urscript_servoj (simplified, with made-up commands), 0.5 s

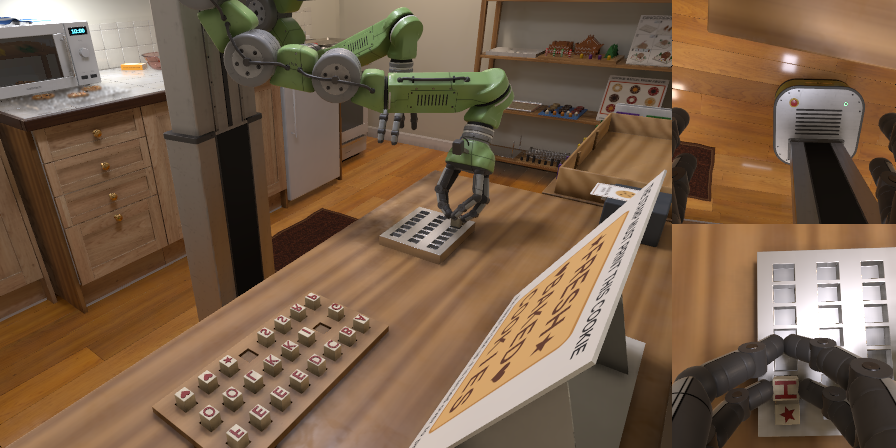R joints -23 29 37 24 108 131 -18, 577 -95 57, -7 -45 -89, -99 16 -1, 0, tips 18 -6 146, 18 7 146, -18 17 146, -18 -15 146. L joints -4 -59 89 85 115 154 -151, 344 182 127, 0 0 -100, 0 -100 0, 126, tips 18 74 147, 18 -74 147, -18 -74 147, -18 74 147. Torso joints 770. Base. Camera 773 -978 486, -42 78 -46, 89 46 -2
right: servoj([-0.3981, 0.5074, 0.6521, 0.4202, 1.8932, 2.2880, -0.3219])
right: rq_move(255)
right: set_thumb([0.018, -0.006, 0.146])
right: set_index([0.018, 0.007, 0.146])
right: set_middle([-0.018, 0.017, 0.146])
right: set_ring([-0.018, -0.015, 0.146])
left: servoj([-0.0615, -1.0382, 1.5598, 1.4847, 2.0085, 2.6817, -2.6424])
left: rq_move(0)
left: set_thumb([0.018, 0.074, 0.147])
left: set_index([0.018, -0.074, 0.147])
left: set_middle([-0.018, -0.074, 0.147])
left: set_ring([-0.018, 0.074, 0.147])
set_torso([0.770])
set_base([0.000, 0.000, 0.0000])

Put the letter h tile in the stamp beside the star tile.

right: servoj([-0.3984, 0.5270, 0.6003, 0.4276, 1.9188, 2.2533, -0.2878])
right: set_thumb([0.018, -0.004, 0.146])
right: set_index([0.018, 0.003, 0.144])
right: set_middle([-0.018, 0.012, 0.145])
right: set_ring([-0.018, -0.010, 0.145])
set_base([0.000, 0.000, 0.0002])
